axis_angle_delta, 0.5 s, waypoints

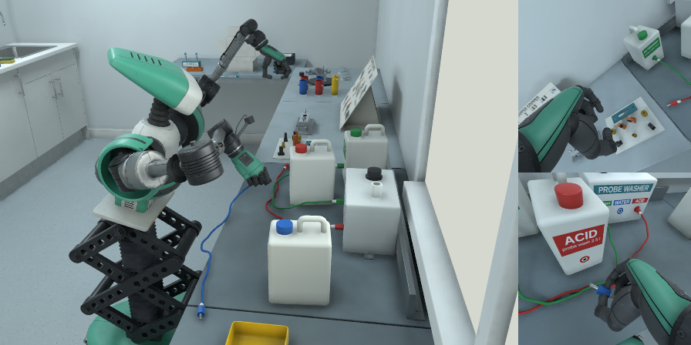R 426 14 914, 16 44 -88, 77 -61 -17, 3, tips 19 34 106, 18 58 107, 7 45 62, -10 43 56, -22 41 51. L 419 439 1149, 0 0 -100, -100 -1 0, 18, tips 17 -24 106, 17 -70 108, 6 -43 74, -10 -40 66, -21 -39 59. Base. Camera 675 -1400 1600, -16 90 -41, 99 17 -2

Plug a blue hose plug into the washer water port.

right position: 5.8 -10.7 -0.3; rotation: 0.11 0.15 -0.98 20.4; gripper: 0.0; thumb: 0.2 1.8 -1.1; index: 0.4 -1.7 -1.0; middle: 0.0 0.0 0.0; ring: 0.0 0.0 0.0; little: 0.0 0.1 -0.1
left position: 0.0 0.0 0.0; rotation: 0.99 -0.09 0.09 0.1; gripper: 1.8; thumb: 0.0 0.0 0.0; index: 0.0 0.0 0.0; middle: 0.0 0.0 0.0; ring: 0.0 -0.1 0.0; little: 0.0 0.0 0.0
base: 0.0 0.0 0.0
